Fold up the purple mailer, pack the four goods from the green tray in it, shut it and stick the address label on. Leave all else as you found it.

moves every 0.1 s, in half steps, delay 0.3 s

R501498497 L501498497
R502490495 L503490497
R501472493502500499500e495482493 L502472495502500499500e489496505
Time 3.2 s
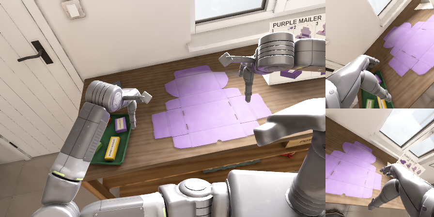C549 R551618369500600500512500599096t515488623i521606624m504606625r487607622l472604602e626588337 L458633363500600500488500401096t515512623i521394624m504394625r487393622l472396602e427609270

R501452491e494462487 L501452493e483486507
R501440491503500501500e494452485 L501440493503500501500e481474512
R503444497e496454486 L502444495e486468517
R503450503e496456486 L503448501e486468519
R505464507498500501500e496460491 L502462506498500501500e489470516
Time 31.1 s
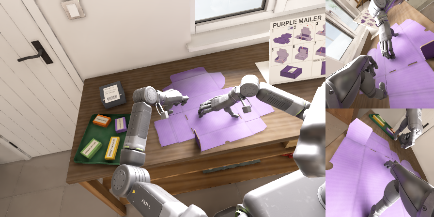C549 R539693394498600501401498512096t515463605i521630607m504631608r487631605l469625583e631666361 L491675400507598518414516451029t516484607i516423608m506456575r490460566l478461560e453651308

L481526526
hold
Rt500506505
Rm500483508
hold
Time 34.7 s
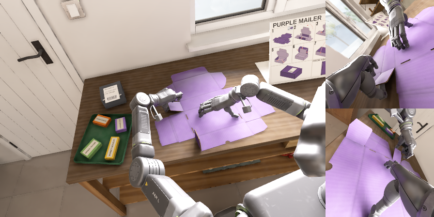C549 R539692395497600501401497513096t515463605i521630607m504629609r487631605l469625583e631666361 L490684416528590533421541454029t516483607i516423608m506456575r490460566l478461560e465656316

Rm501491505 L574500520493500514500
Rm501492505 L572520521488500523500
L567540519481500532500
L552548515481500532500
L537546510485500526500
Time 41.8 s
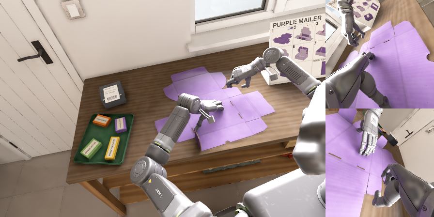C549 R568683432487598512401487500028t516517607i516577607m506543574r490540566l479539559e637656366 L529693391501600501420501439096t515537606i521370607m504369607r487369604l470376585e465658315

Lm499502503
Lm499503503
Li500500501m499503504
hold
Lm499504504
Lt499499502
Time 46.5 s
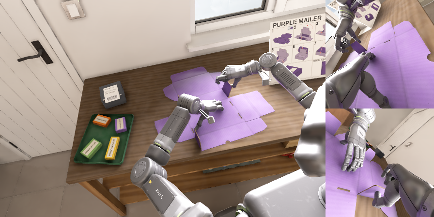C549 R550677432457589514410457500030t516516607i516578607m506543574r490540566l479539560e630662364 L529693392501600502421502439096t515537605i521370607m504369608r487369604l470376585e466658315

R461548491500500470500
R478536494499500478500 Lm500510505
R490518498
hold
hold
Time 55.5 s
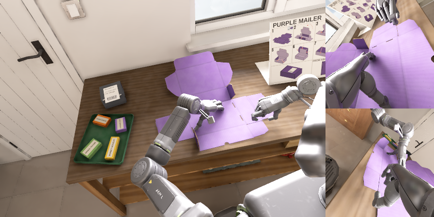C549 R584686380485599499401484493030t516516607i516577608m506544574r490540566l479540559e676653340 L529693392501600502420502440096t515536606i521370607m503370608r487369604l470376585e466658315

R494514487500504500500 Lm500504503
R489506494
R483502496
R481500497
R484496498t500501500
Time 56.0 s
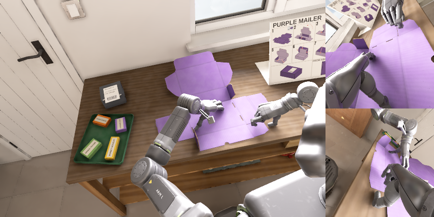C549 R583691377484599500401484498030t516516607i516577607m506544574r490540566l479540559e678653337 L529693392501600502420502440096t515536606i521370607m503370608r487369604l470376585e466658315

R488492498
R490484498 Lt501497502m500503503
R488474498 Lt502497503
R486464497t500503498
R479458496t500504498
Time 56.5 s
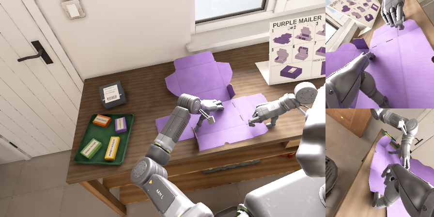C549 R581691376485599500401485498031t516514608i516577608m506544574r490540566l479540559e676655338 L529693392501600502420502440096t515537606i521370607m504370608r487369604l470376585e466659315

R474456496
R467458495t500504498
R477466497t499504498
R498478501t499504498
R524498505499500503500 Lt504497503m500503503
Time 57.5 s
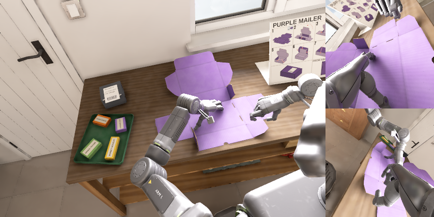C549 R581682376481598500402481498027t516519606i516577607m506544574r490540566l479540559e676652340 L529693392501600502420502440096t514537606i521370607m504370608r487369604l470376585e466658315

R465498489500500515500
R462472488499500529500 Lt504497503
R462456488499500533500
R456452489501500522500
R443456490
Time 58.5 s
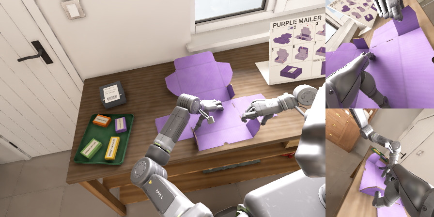C549 R566678372457590499410457498029t516516607i516577607m506544574r490540566l479540559e674659337 L529693392501600502420502440096t514537606i521370607m504370608r487369604l470376585e466658315

R441548490501500462500
R460548493502500469500
R479536496500502480500 Lm499503503
R490518498500502489500
hold
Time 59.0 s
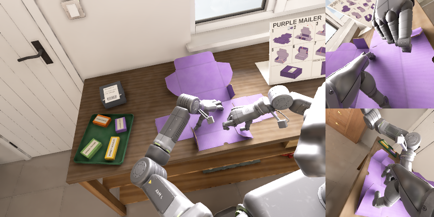C549 R550685369479598500402479498029t516517607i516577607m506544574r490540566l479540559e656665350 L529693392502600502420502440096t515537605i521370607m505369608r487369604l470376585e466658315

hold
Rt501499500 Lt504497502
Rt501502500i500498500
R508494499t501505500i501495500
R517488499
R526480500500498500500t500505500i500495500 Lt503498502
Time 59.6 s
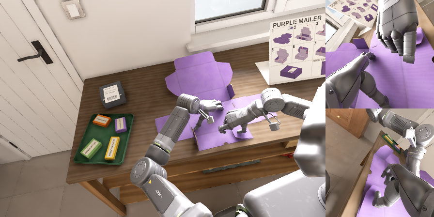C549 R548689369486599500401486499029t516516607i516577607m506544574r490540566l479540559e650667353 L529693392502600502420502440096t515537605i521370607m504369608r487369604l470376585e466658315

R530474498i500495500
R534472498i500495500 Lt503498501m499503502
R536472498498500496500i501495500
R540476498499498494500t501502500i501495500 Lt503498501
R544480496500494489500t501503500i501495500 Lm499503503
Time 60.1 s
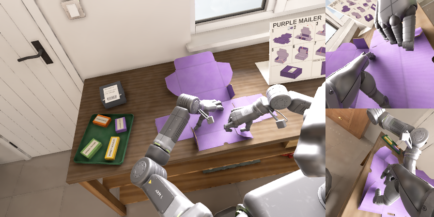C549 R554685369486599500401486498019t516523607i517570608m506544574r490540566l479540559e654664352 L529693392502600502420502440096t515537605i521370607m504369608r487369604l470376585e466658315

R546488495501488487500t501504500i501495500
R544492496501484487500t500504500i500495500 Lt503499501
R538496497501482487500t500504500i500498500
R532500497500484489500t500504500i499500500
R521504498499490492500t500504500i500500499
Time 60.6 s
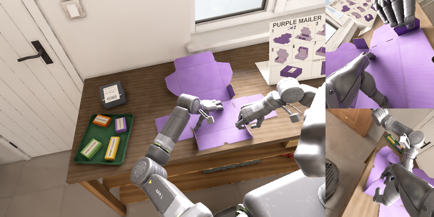C549 R564680368493600500401493493012t517526607i518563608m506544574r490540566l479540559e661658352 L529693392501600502420502440096t515537605i521370607m504369608r487369604l470376585e466658315

R513508499t500504500
R506508499
R504510498t500503499 Lm499504504
R504510498
R504510498t500502500 Lt504499501
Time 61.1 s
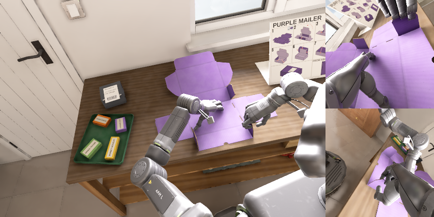C549 R570678368499600500401499484007t517532607i517565608m506543572r490540566l479540559e663654352 L529693392502600502420502440096t515537605i521370607m504369608r487369604l470376585e466658315

hold
Rt500501500 Lm499504503
Rt500502500
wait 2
Rt500501500
hold
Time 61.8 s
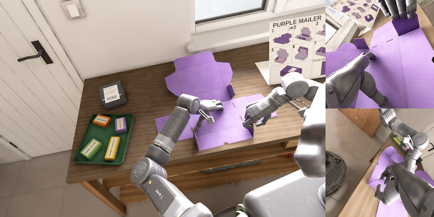C549 R570678368499600500401499484003t517536607i517565608m506543572r490540566l479540559e664654352 L529693392502600502420503440096t515537605i521370607m504370608r487369604l470376585e466659315

hold
Rt500498499i500497499
Rt501504496i502491496m500500501r500500498l500500499 Lm500504503
Rt502512492i503485492m500500498r500500497l500500497
Rt502518489i504480488m500500497
Rt502513492i503484490m500500497r500500497
Rt502513493i503485492m500500497r500500497l501501498 Lt503498501
R499504503m500500497l501501498
R497496512i503484491m500500497r500500497l501501498
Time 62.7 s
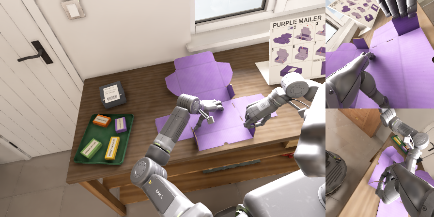C549 R571679368499600500401499484000t518542602i519558605m507543568r490540564l479540557e664654352 L529693392502600502420503440096t515537605i521370607m504370608r487369604l470376585e466659315

R494488531t502514491m500501498l500500498
R489480550t502515490i504483489m500501498r500501497l500500498
R487482560
R485488567t502516490i504482489m500501499r500501497l500501498
R484500570 Lt502499500m503505504
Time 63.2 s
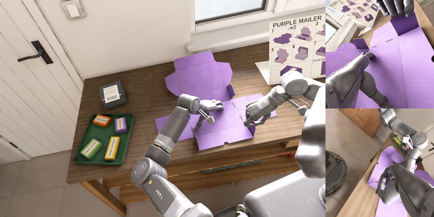C549 R570677370499600500401499483000t518542603i519557606m507543564r490540560l479541554e662654353 L529693392501600502420502440096t515537605i521370607m503369608r487369604l470376585e466659315

R484512570 Lt502500500m504506504
R485526567r500501499 Lm505506504
R488540562
R488550553 Lm506507504
R491548539 Lt501500500
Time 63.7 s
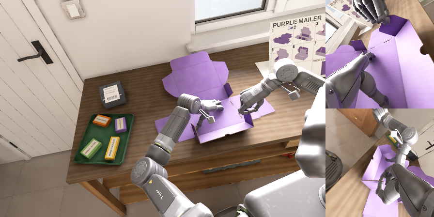C549 R567674384499600500401499483000t518542603i519557607m507545563r490541557l478541551e655653359 L529693392501600502421502439096t516536605i521370607m501368608r487369604l470376585e466658315

R495540524501500497500
R498526512 Lt500499500m503507504
hold
R499510498 Lt499499500
Lm501508505
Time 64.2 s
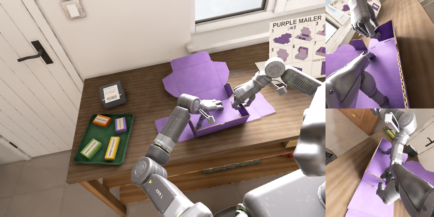C549 R565681396499600500401499483000t516542604i519557607m507545563r490542556l478542551e649656361 L529693392502600502421502439096t517538605i521370607m505369607r487369604l470376585e466659315

hold
R499510498 Lt499499500
R497512499 Lm501508505
R496514502 L497498493497504503500
R496516502 L497470493t499499500
R498514501t505517488r499501499 L489430494496506502500m501508505
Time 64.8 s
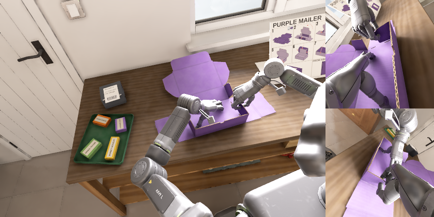C549 R565682397499600500401499484000t516542604i519557607m507545563r490542556l478542551e648656361 L529693392502600502421502439096t516537605i521370607m505369608r487369604l470376585e466659315

L479394496498506501500t500501500m499501500e482444519
L465380494500508500500m498495497e475436513
L450388491501508497500m498494496
L425410489505508491500m499495497
L403434487509510485500t501500500
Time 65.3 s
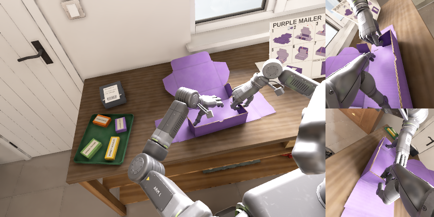C549 R565684398499600500401499483000t517542604i519556607m507545563r490543556l478542551e648656361 L527682391501600500419501441096t514536606i521370607m506376612r487369604l470376585e464653317

L400458484509510485500
L414472487507508486500
L449484492505506491500
hold
hold
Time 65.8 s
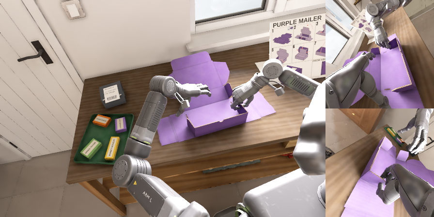C549 R564684398499600500401499483000t517542604i519556607m507545563r490543556l478542551e648656361 L509661389508600505415510448096t515537606i521370607m504370608r487369604l470376585e454645311

hold
hold
Lt502498502i500500499
L499498498t526481510i501497498m500497500r500499500
Lt556450508i503494496m500493501r499496499l498499499
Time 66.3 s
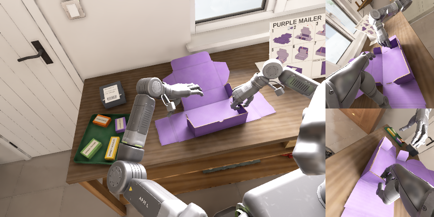C549 R565684398499600500401499483000t517542604i519556607m507545563r490543556l478542551e648656361 L502660388512599507414514451096t515537606i521370607m504370608r487369604l470376585e451645308

Lt565417491i505490493m500482497r497492497l495499499
Lt539397469i505490492m500480493r496489494l493501500
Lt492403459m501487494r496493497l493501501
Lt473437470l495502501
Lt475473490i500498499m500499499r499499500
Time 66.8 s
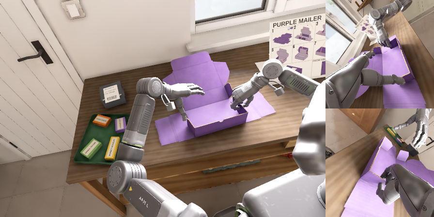C549 R564684398499600500401499483000t517542604i519556607m507545563r490543556l478542551e648656361 L502660388512599507414514451096t579478610i525362602m504356607r486363602l466375584e451645308

Lt489493499i500499499r500498498
L494508502502500495500t493497500r500498498
L481530512507502482500t494497500
L465558526515504465500t496498500
L449584539522506449500
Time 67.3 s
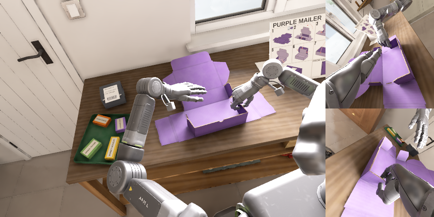C549 R564684398499600500401499483000t517542604i519556607m507545563r490543556l478542551e648656361 L502660388512599507414514451032t561399575i527357597m504347602r483356598l460378585e451645308

L445594545525506446500
L452586540522506451500
Rt506518488i504484489 L467562529517504464500
L485532515509502481500t501500500
L495510504
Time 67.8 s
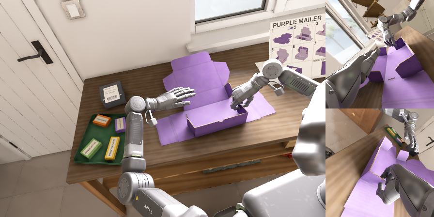C549 R564684398499600500401499483000t517542604i519556607m507545563r490543556l478542551e648656361 L494676397546587520424550459030t556396575i527357597m504347602r483355598l460378585e455659305

hold
hold
Lt498499500
hold
L501502497
L500514500503502501500t501500500
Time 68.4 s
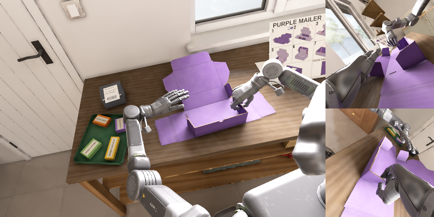C549 R564684398499600500401499483000t517542604i519556607m507545563r490543556l478542551e648656361 L491682400556579524430561463030t557396574i527357597m504347602r483355598l460378585e461662308

L500526500
L500532500
L502526495t499500500
L504514485t498499500
L506500473
L508496457497500499500t499500500e475522456
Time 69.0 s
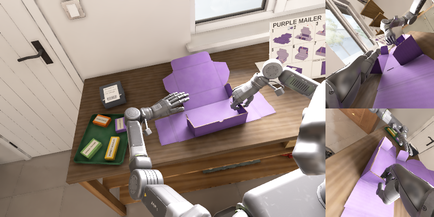C549 R564684398499600500401499483000t517542604i519556607m507545563r490543556l478542551e648656361 L491687400556579524430561464030t557397574i527357597m504347602r483355598l460378585e463663309

L512498447496500500500
L515502439493500499500t501500500
L515506439493500499500t500499500r501503503
L514512442490502498500
L514518446490502498500r502503504
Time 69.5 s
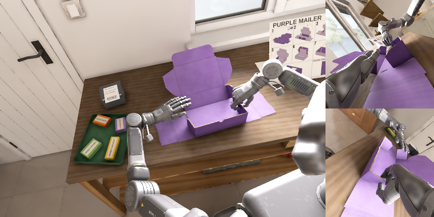C549 R564684398499600500401499483000t517542604i519556607m507545563r490543556l478542551e648656361 L493688392557579523430561463030t556396574i527357597m504347602r481353595l460378585e459667301

L512522451t499500500
L511524460493500499500t493498500
L507522471493500499500t498499500r501504505
L507520480t496499500
Rt507518487 L502520488t503501500r500505506
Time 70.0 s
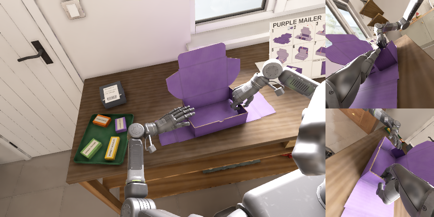C549 R565684398499600500401499483000t517542604i519556607m507545563r490543556l478542551e648656361 L496691379558579519431560460030t557397574i527357597m504347602r483353595l460378585e456673288

L501522493r499505506
L500524496
L501524497
L501522497i501503504r496506506
Li501506508r496507508
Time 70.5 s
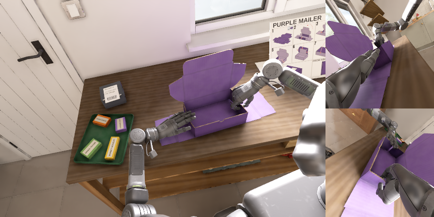C549 R565684398499600500401499483000t517542604i519556607m507545563r490543556l478542551e648656361 L497694376559578518432561459031t555396574i526353593m504347602r485353595l460378585e456675285

L501518497493500505500i502508510
Li502509511r495507508
Rt506515490i503486492 Li502509512r494508508
Rt506514493i502489497 Li502510512
Rt503500510i499502512m500500502r500500501 Lr493508508
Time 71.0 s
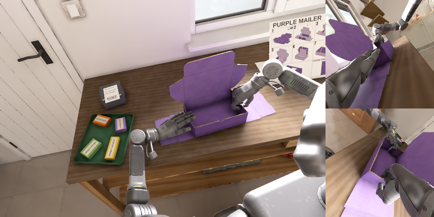C549 R565684398499600500401499483000t517542604i519556607m507545563r490543556l478542551e648656361 L497695376560578518432562460032t556396574i526352590m504347602r486353595l460378585e456675285

Rt502477521i496529520m500499506r500499504l500500501 Li502512514r492507507
Rt497453519i496544515m500498510r501497505l501497503 Lr492507507
Rt496451509i498543504r500498508l501499504 Li502511512r492507507
Rt498468500r500499506l501498507 Li502512513r492507507
Rt499485497i500509497m499501507
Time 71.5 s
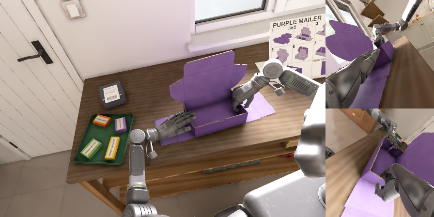C549 R565684398499600500401499484011t519532620i516571625m507544564r490542558l478541552e648656361 L497695376560578519433562460031t556396574i526354593m504347602r485356598l460378585e456675285

Rt500493498m499502507r500500502 Li503512512r492507507
Li503512513r492507507
R498512496m500503507r500500501
R499502492m500503508 Li503512512r493507507
R500488485m500502507
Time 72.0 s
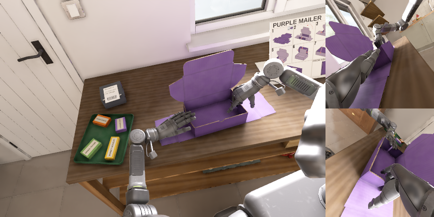C549 R565683398499600500401499484068t516489623i515602625m506542569r490540565l479539559e648656361 L497694376560577519433562460030t556396574i526356596m504347602r483355597l460378585e456675285

R504466479m500502507
R511444476501500497500m500501505e517472504
R529436487500502496500m500500501
R549442503501504491500m500499497 Lr494508508
R563456521500506489500m500499496
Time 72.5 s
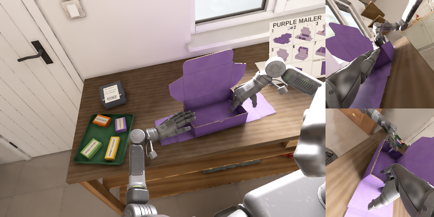C549 R566679395500600500401500483071t516488623i515601625m506545578r490540566l479539559e649655361 L497694376561577519433563460029t556396574i527357597m504347602r482355597l460378585e456675285

R571466533501506487500 Lr495508508
R573474538501506487500m500499498
R573478538501506487500
R576482539501506487500 Lr495508508
R577488537501506487500
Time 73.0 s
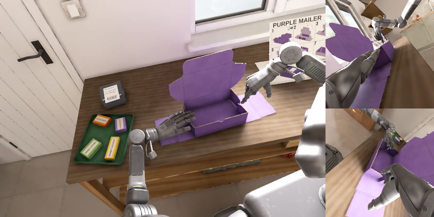C549 R580667398508600501401508487070t516488623i515601625m506544575r490540566l479539559e655647362 L496694376561577519433563460029t556396574i527357597m504347602r481355597l460378585e456675285

R576502535502504488500 Lr496508508
R574520531501502493500
R572540526500502496500
R567550519
R564556516
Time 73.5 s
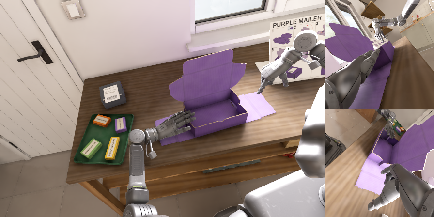C549 R599665407517598501402517492070t516488623i515601625m506543574r490540566l479539559e661641360 L496694376561577519433563460029t556396574i527357597m504347602r482355597l460378585e456675285

R559554516
R549546514 Li502510511
R537534510
R524520505
R511510504 Lr495507507
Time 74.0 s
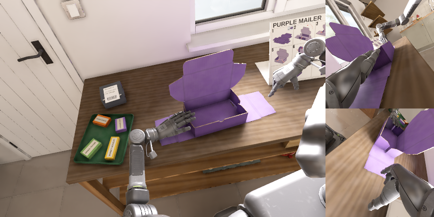C549 R615677412518598501402518493070t516488623i515601625m506543574r490540566l479539559e668643354 L497694376561577519433563460029t556396574i527357597m504347602r482355598l460378585e456675285

R501502502
hold
Lr495506506
hold
hold
R496498502
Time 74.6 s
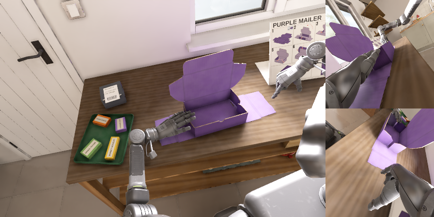C549 R620681413519598501402519493070t516488623i515602625m506543574r490540566l479539559e670643352 L497694376561577519433563460030t556396574i527355595m504347602r482356598l460378585e456675285

Li502513512
Lr496505505
hold
hold
Lr495506506
hold
Li502510511
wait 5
Li502513513r495506507
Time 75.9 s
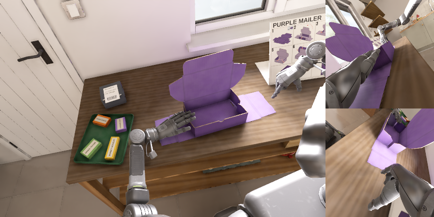C549 R619681413519598501402519493070t516488623i515602625m506543574r490540566l479539559e669643352 L497694376561577519433562460030t556396574i527355596m504347602r483355597l460378585e456675285

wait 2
Li502513513r494505506
Lr494506506
Lr494507507
Lr494508508
R496500502 Li502512511
Lr493506505
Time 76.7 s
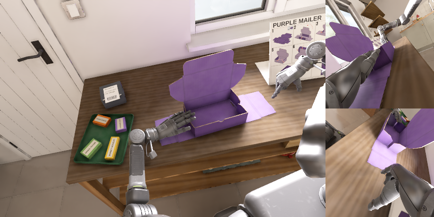C549 R619681413519598501402519493070t516488623i515602625m506543574r490540566l479539559e669643352 L497694376561577519433563460029t556396574i527357597m504347602r483354596l460378585e456675285

hold
R498498501 Lr492505504
Lr492505504
Lr492505503
Li503509508r491505502
Lr491504501
Li503509509r491503500
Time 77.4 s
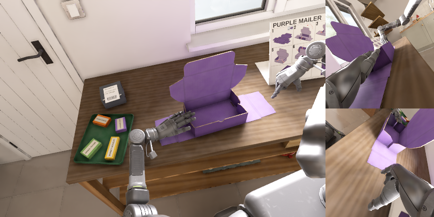C549 R619681413519598501402519493070t516488623i515602625m506543574r490540566l479539559e669643352 L497694376561577520433563460028t556396574i526359599m504347602r484356599l460378585e456675285

Lr494505502
Lr496505503
Li501510511r497505504
Li501510511r497504505
Lr498504506
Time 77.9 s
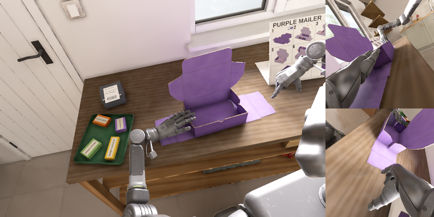C549 R619681413519598501402519493070t516488623i515602625m506543574r490540566l479539559e669643352 L497694376561577519433562460029t556396574i528356596m504347602r479354594l460378585e456675285

Li501512513
Li500512513r499505507
Lr499505507
Li500513513r500506507
Li500513514r499506507
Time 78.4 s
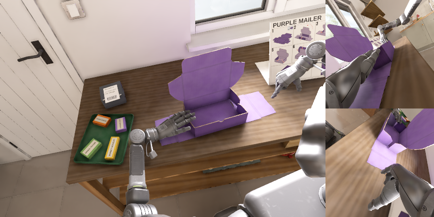C549 R619681413519598501402519493070t516488623i515602625m506543574r490540566l479539559e669643352 L497694376561577519433562459030t556396574i528355595m504347602r479354593l460378585e456675285

Li500513513r499506507
Li500513513r499506508
Li500512513
Li500513513r498507508
hold
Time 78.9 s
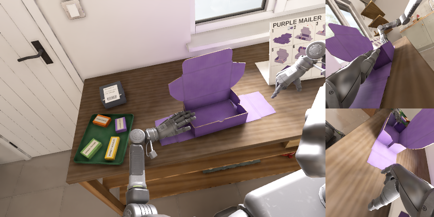C549 R619681413519598501402519493071t516488623i515603625m506543574r490540566l479539559e669643352 L497694376561577519433562459030t556396574i528355595m504347602r482355596l460378585e456675285

Li500513513
Li500513513
Li500513512
Lr496505506
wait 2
Li500513512r495506506
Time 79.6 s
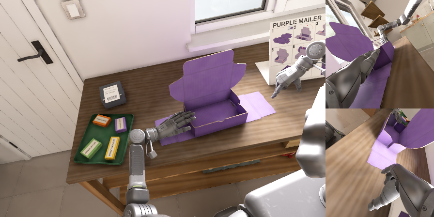C549 R619681413519598501402519493071t516488623i515603625m506543574r490540566l479539559e669643352 L497694376561577519433562460029t556396574i527357597m504347602r484356598l460378585e456675285

hold
Lr494505505
hold
Li501512511
hold
